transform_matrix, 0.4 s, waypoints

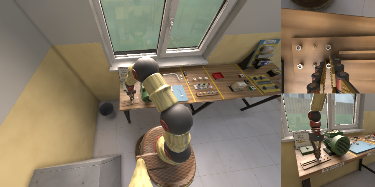R 541 224 35, -1 0 -100, -14 99 0, 7. Camera 46 187 950, 51 -6 -86, -11 -99 0
matrix: -0.989 -0.144 -0.013 0.541 -0.144 0.990 -0.003 0.224 0.013 -0.001 -1.000 0.035; gripper: 0.007

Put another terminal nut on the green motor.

matrix: -0.989 -0.144 -0.012 0.541 -0.144 0.990 -0.002 0.224 0.012 0.000 -1.000 0.040; gripper: 0.000
